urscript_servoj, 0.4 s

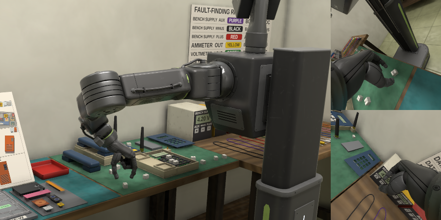R joints 109 85 -113 136 61 -59 49, 428 -280 168, 1 0 -100, 98 18 1, 8, tips 13 25 104, 13 55 105, 5 36 62, -8 34 55, -18 32 50. L joints 87 87 -115 120 115 -66 -99, 284 304 39, 0 0 -100, 47 88 0, 20, tips 12 -16 104, 12 -63 106, 6 -36 62, -8 -33 55, -18 -33 50. Torso joints 699. Base. Camera -717 1120 526, 70 -68 -21, -69 -72 5
servoj([1.9045, 1.4843, -1.9662, 2.3667, 1.0678, -1.0323, 0.8474]) # right
rq_move(229) # right
set_thumb([0.013, 0.025, 0.104]) # right
set_index([0.013, 0.055, 0.105]) # right
set_middle([0.005, 0.036, 0.062]) # right
set_ring([-0.008, 0.034, 0.055]) # right
set_little([-0.018, 0.032, 0.050]) # right
servoj([1.5145, 1.5200, -2.0095, 2.0956, 2.0086, -1.1521, -1.7295]) # left
rq_move(190) # left
set_thumb([0.012, -0.016, 0.104]) # left
set_index([0.012, -0.063, 0.106]) # left
set_middle([0.006, -0.036, 0.062]) # left
set_ring([-0.008, -0.033, 0.055]) # left
set_little([-0.018, -0.033, 0.050]) # left
set_torso([0.699])
set_base([0.000, 0.000, 0.0000])

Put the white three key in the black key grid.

rq_move(230) # right
set_thumb([0.013, 0.024, 0.104]) # right
set_little([-0.018, 0.032, 0.049]) # right
servoj([1.4689, 1.5241, -2.0378, 2.0850, 2.0035, -1.0689, -1.7301]) # left
rq_move(220) # left
set_thumb([0.013, -0.022, 0.104]) # left
set_index([0.012, -0.054, 0.105]) # left
set_little([-0.017, -0.033, 0.050]) # left
set_base([0.000, 0.000, -0.0001])
